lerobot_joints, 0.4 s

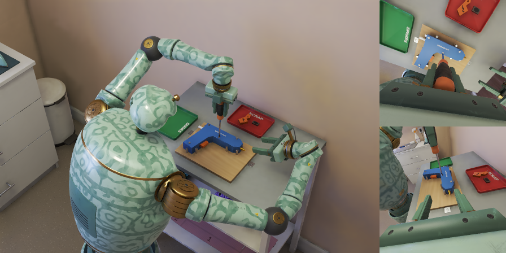R joints 83 46 -52 81 -80 105 -104, 565 -165 123, -24 88 -41, 96 27 -1, 56. L joints 142 11 -100 86 -93 109 -118, 514 10 198, 0 0 -100, 44 -90 0, 31. Torso joints 149. Base. Camera -444 -1041 1514, 43 56 -70, 79 -61 0
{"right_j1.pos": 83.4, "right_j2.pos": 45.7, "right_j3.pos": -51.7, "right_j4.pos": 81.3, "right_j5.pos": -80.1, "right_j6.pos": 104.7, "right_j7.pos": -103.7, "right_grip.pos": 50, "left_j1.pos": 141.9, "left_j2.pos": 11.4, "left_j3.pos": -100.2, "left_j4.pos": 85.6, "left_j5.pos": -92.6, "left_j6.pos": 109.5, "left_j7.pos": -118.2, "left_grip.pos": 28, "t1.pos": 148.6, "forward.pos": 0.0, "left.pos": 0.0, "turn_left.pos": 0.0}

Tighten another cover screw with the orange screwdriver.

{"right_j1.pos": 83.5, "right_j2.pos": 45.7, "right_j3.pos": -51.7, "right_j4.pos": 81.2, "right_j5.pos": -80.1, "right_j6.pos": 104.7, "right_j7.pos": -103.7, "right_grip.pos": 50, "left_j1.pos": 141.6, "left_j2.pos": 12.1, "left_j3.pos": -100.6, "left_j4.pos": 86.5, "left_j5.pos": -92.1, "left_j6.pos": 108.6, "left_j7.pos": -161.1, "left_grip.pos": 0, "t1.pos": 148.2, "forward.pos": 0.0, "left.pos": 0.0, "turn_left.pos": 0.0}
